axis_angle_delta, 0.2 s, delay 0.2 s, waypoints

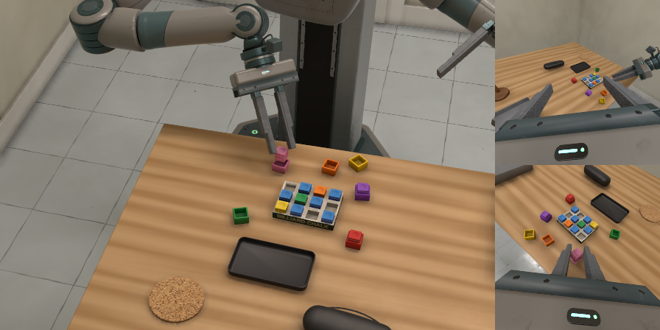R 549 144 65, 48 49 -73, 71 -70 0, 30. L 461 479 243, 76 -49 -43, -43 -87 22, 128. Camera 1700 604 1204, -65 -30 -69, -41 91 -1

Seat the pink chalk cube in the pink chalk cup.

right position: 0.0 -0.1 -1.6; gripper: 2.6
left position: 0.0 0.0 0.0; rotation: 0.68 -0.73 -0.04 0.1
